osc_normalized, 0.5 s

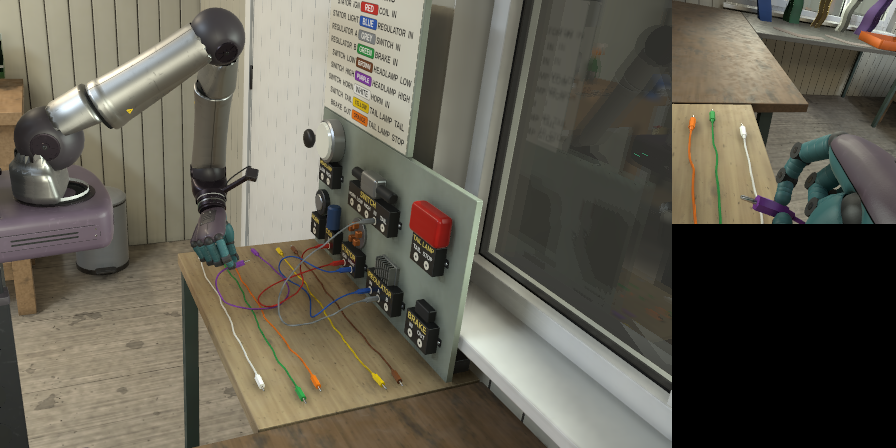R 374 -97 113, 25 -39 -89, -64 -75 16, 0, tips 17 35 107, 23 54 108, 6 45 63, -10 43 56, -22 42 51. Base. Camera -85 -1220 742, 49 78 -39, 86 -50 7

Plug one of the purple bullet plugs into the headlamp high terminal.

[0.052, 0.706, 0.119, -0.043, 0.052, 0.253, 1.00, 0.010, 0.000, 0.002, 0.002, -0.008, -0.004, 0.000, 0.000, 0.000, 0.000, 0.000, 0.000, 0.000, 0.000, 0.000, 0.000, 0.000, 0.000]
